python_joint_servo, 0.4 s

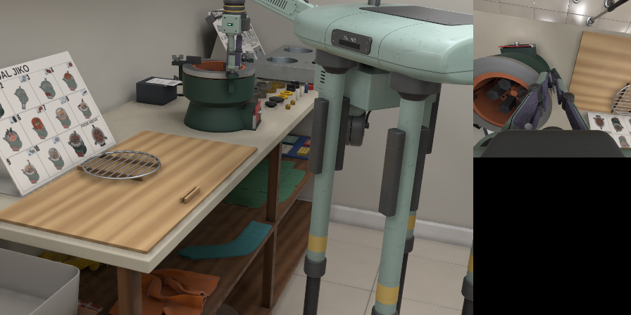R joints 41 113 -63 90 115 -115 -167, 679 76 230, 0 0 -100, -74 67 0, 14. Torso joints 601. Base. Camera -941 945 606, 82 -45 -35, -47 -88 3
arm.servo_j([0.709, 1.967, -1.103, 1.576, 2.008, -1.999, -2.920])
arm.gripper.move(0.014)
torso.move(0.601)
base.move(0.000, 0.000, 0.000)

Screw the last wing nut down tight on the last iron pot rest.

arm.servo_j([0.734, 2.018, -1.146, 1.575, 2.053, -1.953, -2.628])
arm.gripper.move(0.000)
torso.move(0.600)
